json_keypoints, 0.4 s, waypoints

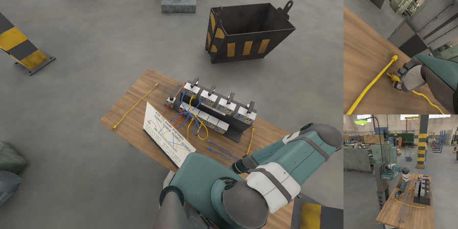R 201 -72 836, 1 10 -100, -96 28 2, 13, tips 15 31 125, 21 58 127, 4 59 126. Base. Head 34 63. Camera -8 208 1811, 38 25 -89, 55 -83 0
{"arm": {"points": [200.2, -83.6, 955.9, 217.1, -76.4, 836.2, 185.6, -67.2, 836.8], "thumb": [14.9, 30.6, 124.9], "index": [21.3, 58.3, 127.0], "middle": [4.0, 58.5, 125.5]}, "base": [0.0, 0.0, 0.000], "head": [0.587, 1.100]}

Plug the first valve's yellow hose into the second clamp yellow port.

{"arm": {"points": [202.2, -84.3, 954.4, 214.3, -75.4, 835.0, 195.1, -69.8, 835.1], "thumb": [17.9, 57.4, 115.2], "index": [19.4, 39.9, 118.4], "middle": [4.9, 49.4, 122.0]}, "head": [0.585, 1.100]}
